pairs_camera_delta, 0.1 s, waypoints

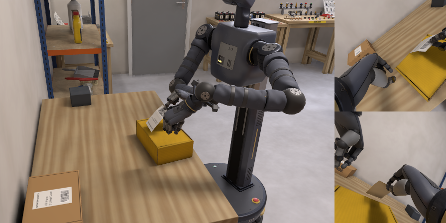R -1 -13 1345, -82 58 0, -49 -69 -53, 0, tips 15 43 124, 17 54 125, 7 45 63, -10 43 56, -22 42 51. L 21 79 1217, -5 80 59, 100 -1 9, 4, tips 15 -33 124, 16 -60 125, 6 -43 74, -10 -40 66, -22 -39 59. Base. Camera 778, 4 -89 -45

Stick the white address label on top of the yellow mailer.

R: position x=+9 y=+14 z=+7 thumb thumb_x=+1 thumb_y=+7 thumb_z=-3 index index_x=+1 index_y=-11 index_z=-5 middle middle_x=+0 middle_y=+0 middle_z=+0 ring ring_x=+0 ring_y=+0 ring_z=+0 little little_x=+1 little_y=-1 little_z=+1 | L: position x=-1 y=+1 z=+0 rotation rx=-0.3 ry=-0.2 rz=-0.3 thumb thumb_x=+1 thumb_y=+0 thumb_z=+0 index index_x=+0 index_y=+0 index_z=+0 middle middle_x=-1 middle_y=+0 middle_z=+0 ring ring_x=+0 ring_y=+0 ring_z=-1 little little_x=+0 little_y=+0 little_z=+0 | base forward=+0 left=+0 turn_left=+0.0
